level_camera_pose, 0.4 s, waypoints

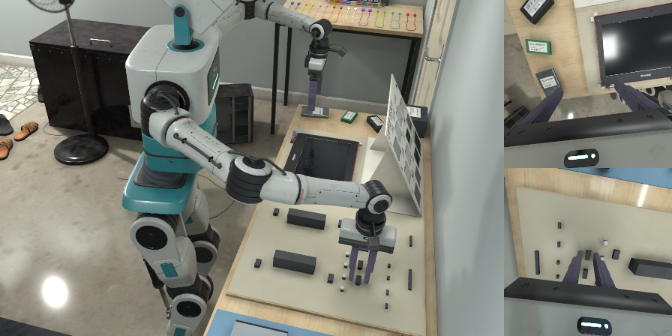R 289 966 893, 0 100 0, -97 0 26, 27. L 242 854 1654, 0 100 0, -26 0 -97, 128. Base. Camera 1003, 1 58 82, 100 -1 0
R572742473500600500403500526027 L560713663500600500474500403128 B500500500

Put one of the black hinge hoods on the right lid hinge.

R572742473500600500403500526009
